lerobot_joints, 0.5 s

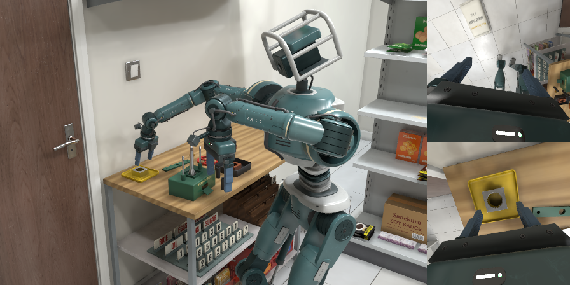R joints 86 75 -110 71 -97 59 59, 450 -615 80, 14 -23 -96, -85 -53 1, 74. L joints 122 50 -104 101 112 -97 50, 442 238 354, 0 0 -100, 0 -100 0, 110. Torso joints 414. Base. Camera 905 1305 904, -36 -86 -35, -92 39 0
{"right_j1.pos": 85.8, "right_j2.pos": 74.9, "right_j3.pos": -109.9, "right_j4.pos": 71.0, "right_j5.pos": -97.3, "right_j6.pos": 58.8, "right_j7.pos": 59.2, "right_grip.pos": 67, "left_j1.pos": 121.5, "left_j2.pos": 49.6, "left_j3.pos": -103.6, "left_j4.pos": 100.5, "left_j5.pos": 111.7, "left_j6.pos": -97.1, "left_j7.pos": 49.8, "left_grip.pos": 100, "t1.pos": 413.7, "forward.pos": 0.0, "left.pos": 0.0, "turn_left.pos": 0.0}

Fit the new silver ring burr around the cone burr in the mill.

{"right_j1.pos": 83.0, "right_j2.pos": 71.8, "right_j3.pos": -110.2, "right_j4.pos": 67.9, "right_j5.pos": -96.3, "right_j6.pos": 56.4, "right_j7.pos": 60.5, "right_grip.pos": 67, "left_j1.pos": 121.6, "left_j2.pos": 49.6, "left_j3.pos": -103.5, "left_j4.pos": 100.5, "left_j5.pos": 111.7, "left_j6.pos": -97.1, "left_j7.pos": 49.8, "left_grip.pos": 100, "t1.pos": 413.7, "forward.pos": 0.0, "left.pos": 0.0, "turn_left.pos": 0.0}
